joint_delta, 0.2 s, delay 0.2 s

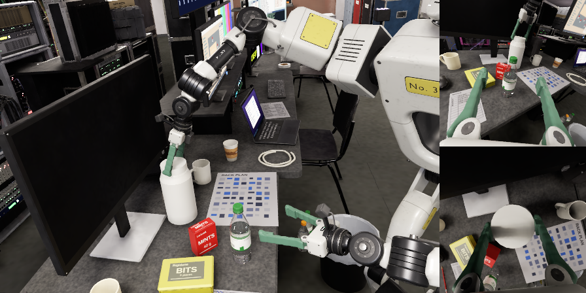R joints -27 135 20 79 -48 10 -7, 645 -652 242, 21 -28 -94, -79 -61 0, 96. L joints 73 15 -68 88 -21 1 -135, 574 -185 219, 21 -96 -18, -98 -22 0, 115. Torso joints 445. Camera 1073 339 833, -48 -75 -45, -81 58 -9

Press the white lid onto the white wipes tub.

R467502503478520501499491 L502495499491499503500500
